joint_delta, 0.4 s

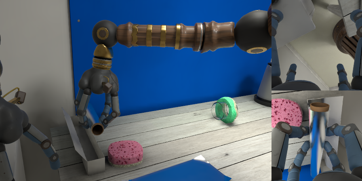R joints 31 62 -82 74 67 -83 19, 790 -124 132, 2 16 -99, 93 36 8, 45, tips 0 -32 177, 33 6 176, 4 33 177, -32 -4 177. L joints 45 49 -81 102 51 -104 138, 653 178 141, 0 0 -100, 0 -100 0, 195, tips 0 110 179, 110 0 179, 0 -110 179, -110 0 179. Torso joints 481. Camera 223 224 455, 70 -65 -31, -67 -74 3

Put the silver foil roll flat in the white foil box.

R479509503483518501443485t502516492i478479488m481478487r521519488 L501500500501500500500500
